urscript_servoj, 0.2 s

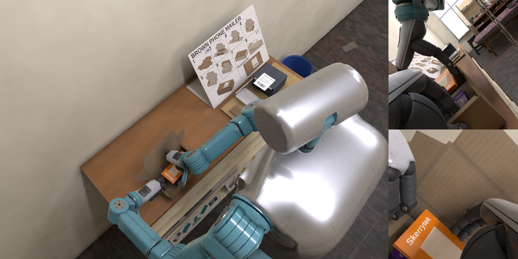R joints 45 -10 -83 78 4 -88 82, 394 129 83, 0 0 -100, 100 0 0, 62, tips 15 9 125, 21 85 126, 4 86 125. L joints 16 31 -10 75 89 -87 -93, 386 239 54, 0 -34 -94, 0 94 -34, 5, tips 16 -37 123, 21 -58 125, 4 -57 125. Torso joints 445. Base. Camera 1 367 1223, 35 -32 -88, -75 -66 -6
servoj([0.7912, -0.1687, -1.4412, 1.3648, 0.0777, -1.5425, 1.4382]) # right
rq_move(90) # right
set_thumb([0.015, 0.009, 0.125]) # right
set_index([0.021, 0.085, 0.126]) # right
set_middle([0.004, 0.086, 0.125]) # right
servoj([0.2817, 0.5357, -0.1721, 1.3028, 1.5579, -1.5186, -1.6301]) # left
rq_move(241) # left
set_thumb([0.016, -0.037, 0.123]) # left
set_index([0.021, -0.058, 0.125]) # left
set_middle([0.004, -0.057, 0.125]) # left
set_torso([0.445])
set_base([0.000, 0.000, 0.0000])

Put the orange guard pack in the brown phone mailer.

servoj([0.8189, -0.1601, -1.4871, 1.3283, 0.1166, -1.4795, 1.4500]) # right
rq_move(130) # right
set_thumb([0.015, 0.029, 0.123]) # right
set_index([0.020, 0.072, 0.125]) # right
set_middle([0.004, 0.078, 0.124]) # right
servoj([0.2818, 0.5366, -0.1708, 1.3044, 1.5598, -1.5204, -1.6291]) # left
rq_move(255) # left
set_thumb([0.017, -0.053, 0.117]) # left
set_index([0.021, -0.047, 0.121]) # left
set_middle([0.004, -0.051, 0.122]) # left
set_torso([0.444])
set_base([0.000, 0.000, -0.0001])
